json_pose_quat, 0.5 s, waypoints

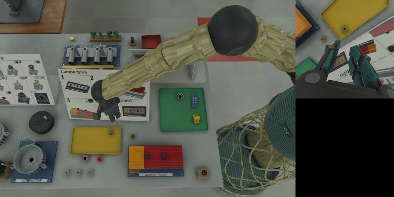R 835 -323 172, 0 0 -100, 35 -94 0, 32. Base. Camera 789 74 1146, -12 -39 -91, -95 31 0
{"arm": {"position": [0.835, -0.323, 0.172], "rotation": [0.001, -0.984, -0.178, 0.001], "gripper": 0.032}, "base": [0.000, 0.000, 0.000]}

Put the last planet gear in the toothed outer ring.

{"arm": {"position": [0.885, -0.288, 0.072], "rotation": [0.003, -0.972, -0.233, -0.004]}, "base": [0.001, 0.000, 0.000]}
